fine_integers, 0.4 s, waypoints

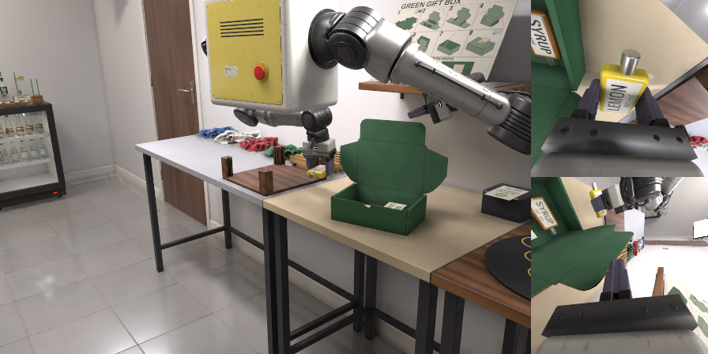R 406 -171 317, -17 90 -41, -8 40 91, 0. L 288 83 128, 14 3 -99, -19 98 0, 55. Base. Camera -805 -851 540, 64 71 -29, 73 -68 -4
40598,-17142,31684,2429,-25428,-16451,0,28818,8329,12829,-2916,29848,195,5469,0,0,0

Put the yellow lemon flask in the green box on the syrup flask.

40618,-17218,31718,2424,-25439,-16442,0,30732,-5064,10646,-2796,29876,209,4877,-1,20,-1
